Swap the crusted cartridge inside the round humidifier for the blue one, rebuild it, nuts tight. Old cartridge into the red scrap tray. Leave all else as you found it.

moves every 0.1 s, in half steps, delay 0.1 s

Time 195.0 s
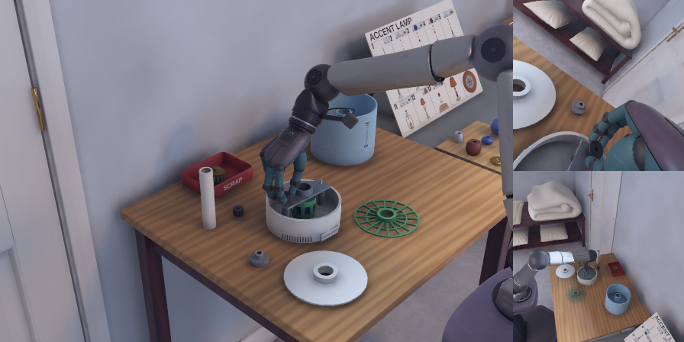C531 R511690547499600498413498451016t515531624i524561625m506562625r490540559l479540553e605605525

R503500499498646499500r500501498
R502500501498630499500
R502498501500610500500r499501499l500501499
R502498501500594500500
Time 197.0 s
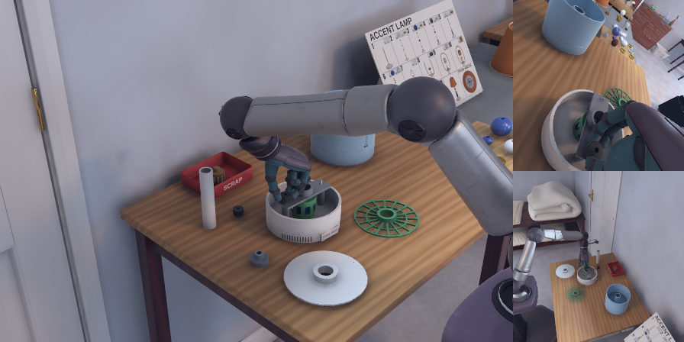C531 R511690548497600500594503533016t514530624i524561625m505562625r490543556l478542551e556615485

R503498499494570498500t500499500i501500500m500501500
Rt500497500i500502500m500502500
R503500499497512501500t500495500i500504500m500504500
Ri500504500m500504500
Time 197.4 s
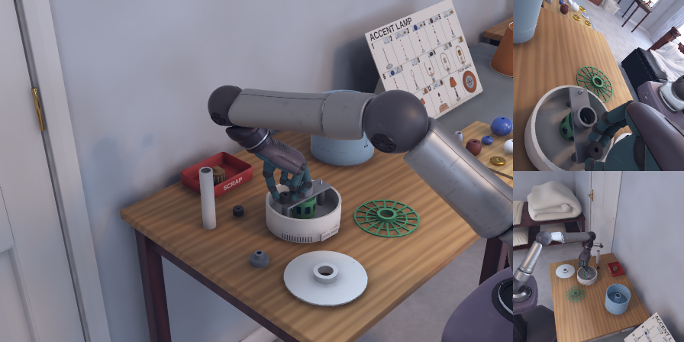C531 R511690548498600499600502504020t514528624i524562625m505564625r490543556l478542551e552620490

R502500501i500504500m500502500r500500501
Rt501499500i500503500m500501500r500498503l500499501
Rt501500500i499503500m501501500r500498506l501498505
R502498501500482500500r500499504l500499504
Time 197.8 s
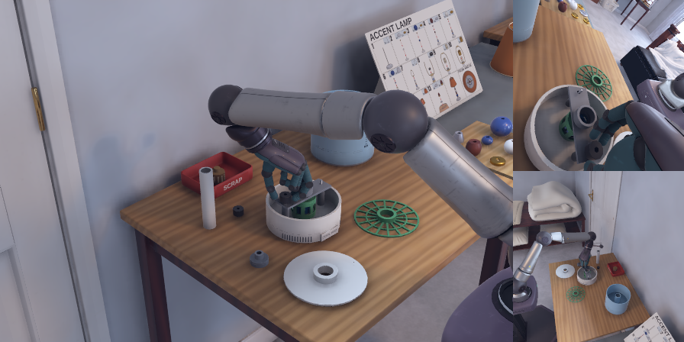C531 R511690548497600498600503503028t515525624i524567625m506567625r490541559l478540553e552621491

R503498499502440501500r500500503l500499503
R501498498504396501500r500500502l501498503
R501498496503366503500r500500502
R501498496504352501500r500500502l501499502
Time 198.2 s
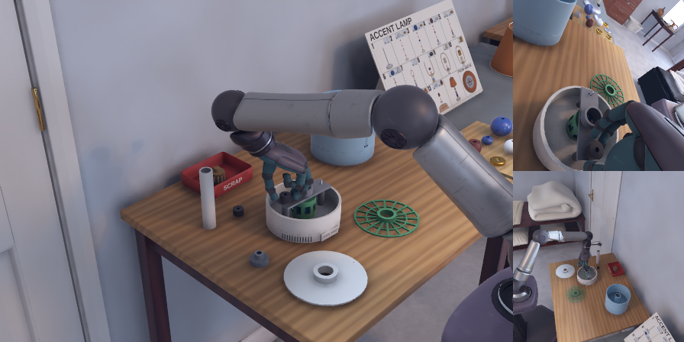C531 R511690548497600498590504544028t515525624i523568625m506568625r490541563l479538557e558614484

R503498497506346502500r500500502l500500501
R501498496506344502500r500500502
R503498497506344502500m500502501r500500502l500501501
R501498496505350504500
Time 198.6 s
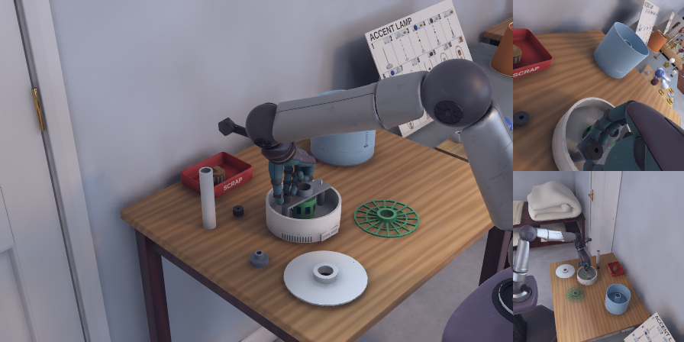C531 R511690548498600497529503596028t515525624i523568625m506568625r490541565l479538558e576601479

R504498495505360504500l500501501
R504498495505370504500
R505498498505384504500
R504496500505400504500
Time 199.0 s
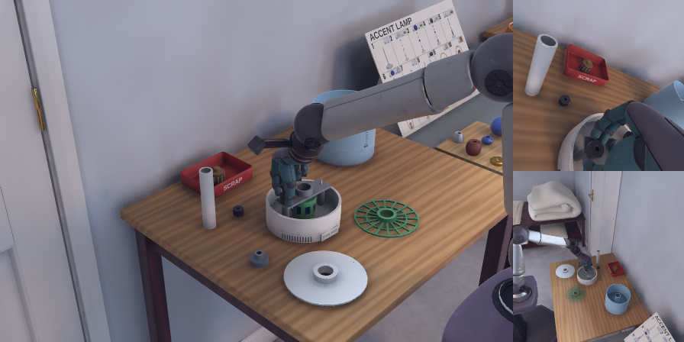C531 R511690547499600497457502590029t515525624i523568625m506569626r490541566l479539559e591595484

R504494501504410506500
R504494501504416506500
R503496503503418503500
R503496503503418503500
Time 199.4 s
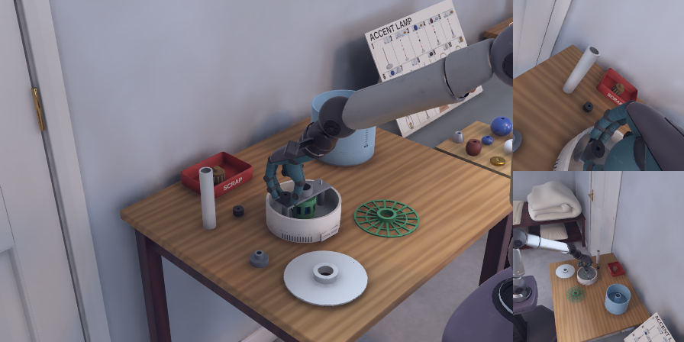C531 R511690547498600498424500565029t515525624i523568625m506569626r490541566l479539559e597594489

R503496503503418503500
R503496503502412505500
R501496503500394504500
R502496501500376504500
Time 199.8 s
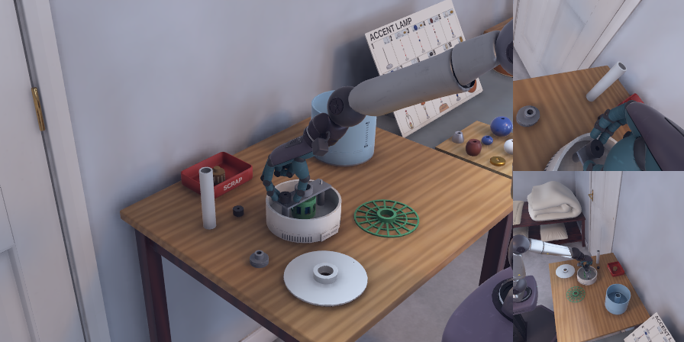C531 R511690547499600499402499517029t515525624i523568625m506569626r490541566l479539559e604596504

R501494503500360506500
R503494503502352507500
R503494503502348507500
R503496503502346505500
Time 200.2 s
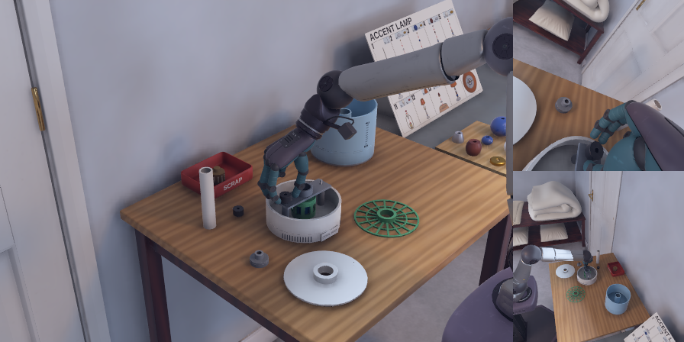C531 R511690547498600499417498444029t515525624i523568625m506569626r490541566l479539559e604606525

R503498503501346503500
R503500503502346501500
R503502503503348499500
R503502503503360499500t500505500i500496500m500494500
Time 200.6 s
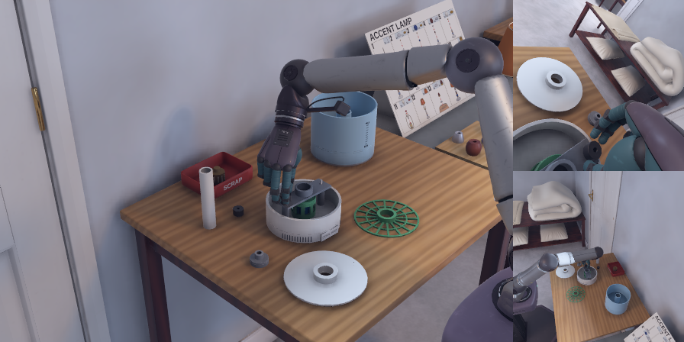C531 R511690548496600499486498401029t515525624i523568625m506569626r490541566l479539559e591621539

R504500501503400499500
R504500501501442498500i500496500m500494499
R504498500501474498500t500504500i500496500m500494499
Rt500499500i500496500m500499500
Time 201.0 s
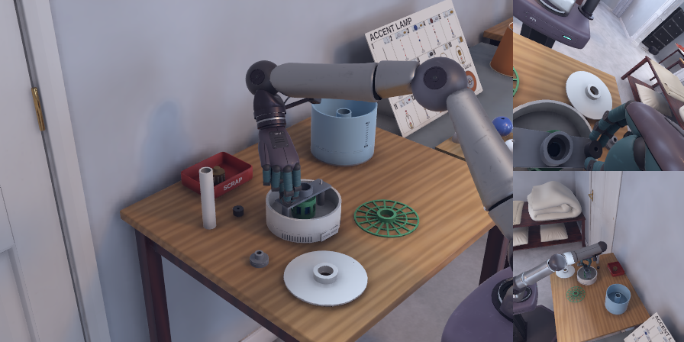C531 R511690548497600498530499405020t515529624i524564625m506563626r490541566l479539559e581628540

Rt500501500i500501500
Rt501510497i500497499m500496498r500500498l500500499
Rt502518494i499494497m500492496r500500497l501500497
Rt502521493i499490497m499490495
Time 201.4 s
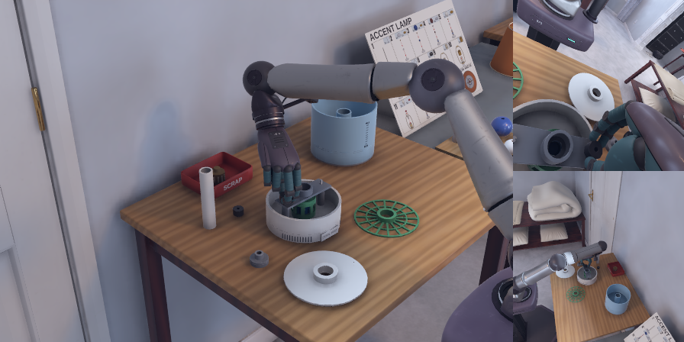C531 R511690548497600498532499405017t515530624i524563625m506563625r490541564l479539558e580628540

R503498499500530500500r500500497l501501497
R503498499498574499500m500489496r500500497
R503498499496616499500m500490496l500500498
R503498499496640499500r500500497l500500498
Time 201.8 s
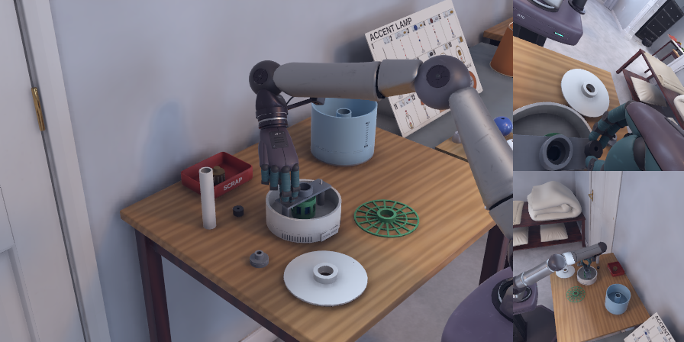C531 R511690548497600499512499401016t515531624i524562625m506562625r490541561l479540555e583626540

R503498499494650498500
R503498499494654498500t503520493r500501497l500501498
R503498499494656500500
R503498499496656500500
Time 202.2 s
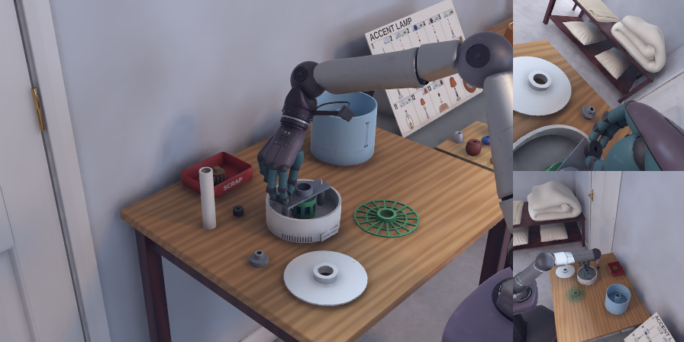C531 R511690548498600498430498429016t515531624i524562625m506562625r490541558l479541553e602610531

R503498499496652499500i498491497r499501498l500501498
R501498498498648499500
R501500498498636499500
R501498498500618500500
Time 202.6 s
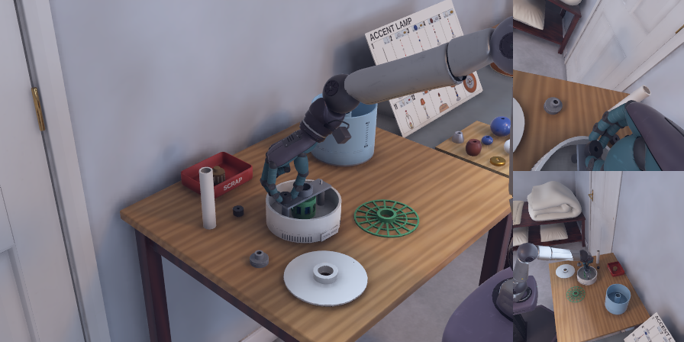C531 R511690548499600498400499502016t515531624i524562625m506561625r490542556l478542551e605598510

R501498498499600502500
R501498498499590502500
R501498498498584499500
R501498498498582499500
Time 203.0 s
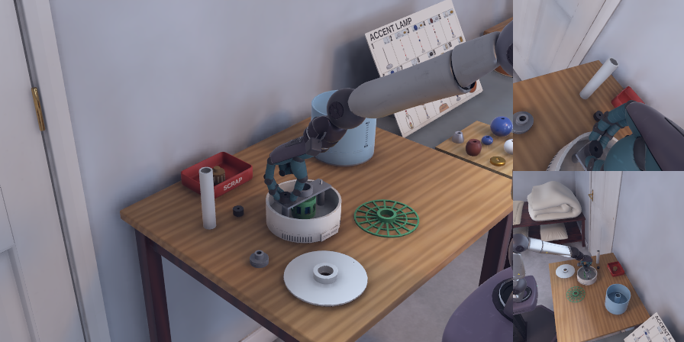C531 R511690548498600498415499552016t515531624i524563625m506562625r490542556l478542551e601594495

R500498500498582499500
R500498500500582500500
R500498500501592498500
R500498500501604498500
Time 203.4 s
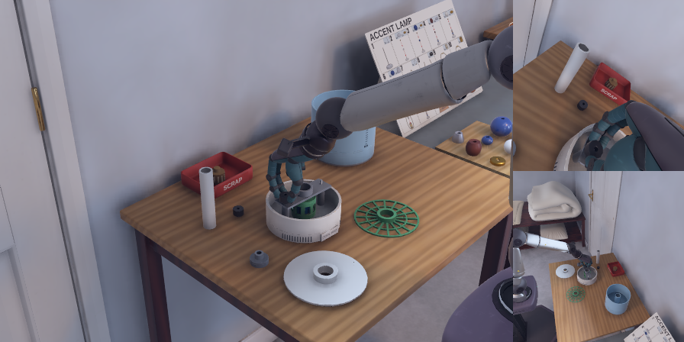C531 R511690547497600497440501580016t515531624i524562625m506561625r490542556l478542551e596594487

R499498502499620497500
R499498502499634497500
R499498502500646496500
R499498502498652495500
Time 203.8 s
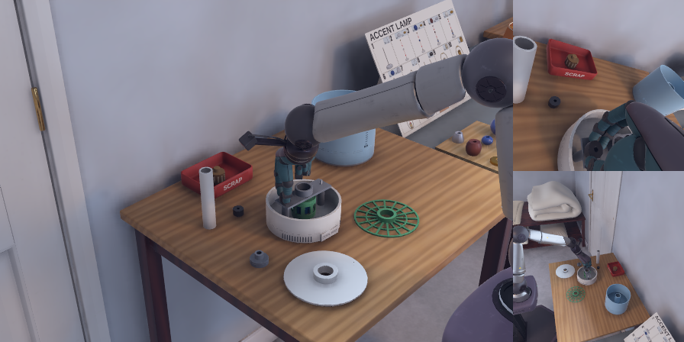C531 R511690548497600497500503600016t515530624i524562625m506561624r490542556l478542551e585597481

R499498502498654495500
R502498501497654497500
R502498501497652497500
R502498501495650496500
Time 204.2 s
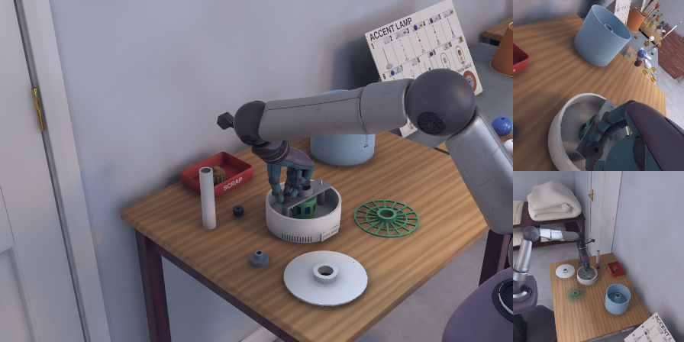C531 R511690548496600499581504559016t514530624i523562625m506561625r490542556l478542551e561611481

R502498501495628496500t502512497i499496499m500495499r500501500
R502498501497588497500t500501500i500499500m500499500r500500499
R502498501498548499500t500498500i500502500m500502500r500499500
Rt501496500i500504500m500503499r500499500
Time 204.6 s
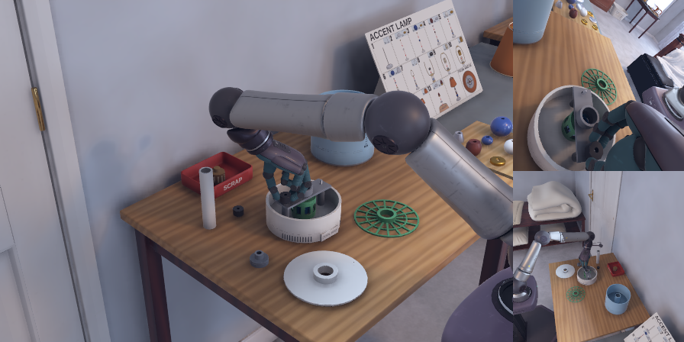C531 R511690548498600499600503506019t513528624i524562625m506563625r490542556l478542551e552621489

Ri500504500m500503500
Ri500502500m500502500r500501500
Ri500501500m500502500r500500501l500500501
Ri500501500m500502500r500498503l500499503
R503498499500494500500i500502500m500502500r500499505l501497504
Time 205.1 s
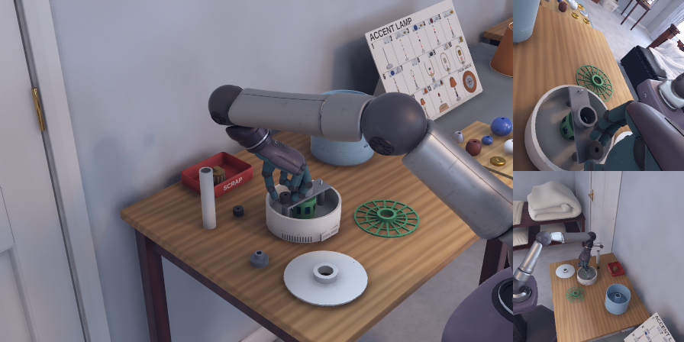C531 R511690548497600499600503503025t514526624i523566625m506566625r490542556l478542551e551621490

R503498499500458500500t501500500l500499504
R501498498502414501500r500500503
R501498496504376501500r500501504l500500502
R501498496506356502500m500501500
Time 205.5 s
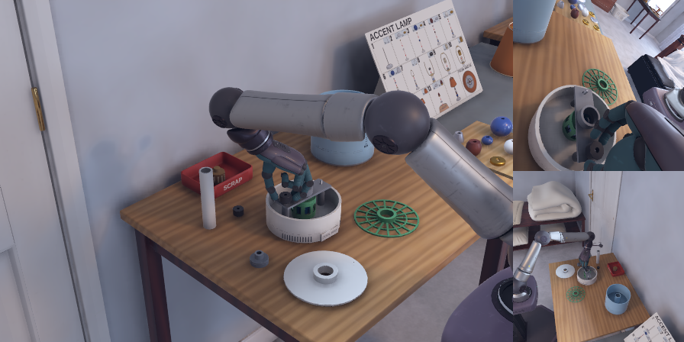C531 R511690548497600498598503519027t515525624i523568625m506568625r490540561l478540555e553619487

R503498497506348502500r500500503l501500502
R503498497506346502500
R501498496506344502500i500501501m501501501l501500502
R501500496506346502500r500500501
